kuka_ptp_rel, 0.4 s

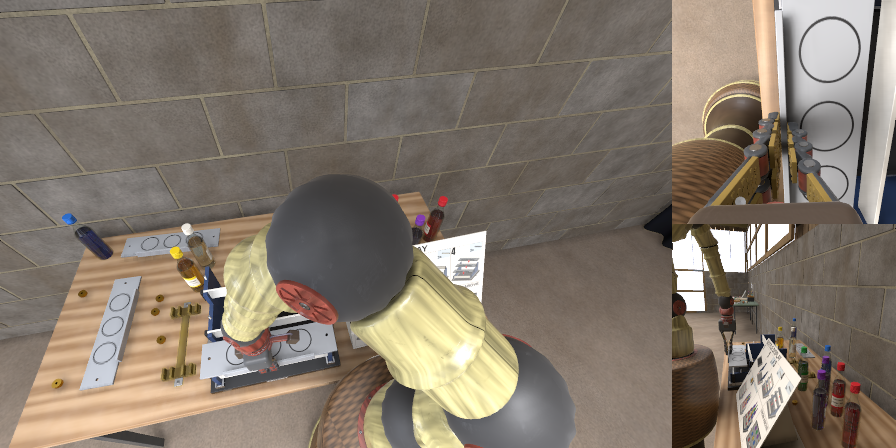R joints -34 -7 47 118 -1 22 -36, 317 194 887, 0 -1 -100, 95 -31 1, 6. Torso joints 235. Base. Camera 42 157 1721, 55 -32 -77, -50 -87 0

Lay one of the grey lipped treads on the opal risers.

PTP_REL {A1 -0.13, A2 0.94, A3 0.51, A4 -0.35, A5 -0.12, A6 -1.08, A7 0.25}
GRIP(0.0)
SET_torso({t1 -2.3})
